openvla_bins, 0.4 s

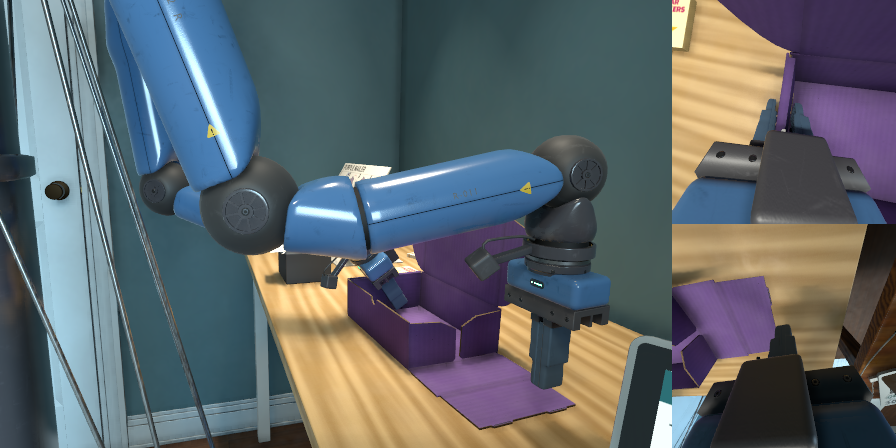R 234 167 505, 0 98 18, 37 16 -92, 0. L 116 143 892, 50 73 47, 33 34 -88, 24. Base. Camera 309, 0 -99 -16

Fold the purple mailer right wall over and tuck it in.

128 129 127 128 131 128 0 128 128 128 128 128 128 60 128 128 128
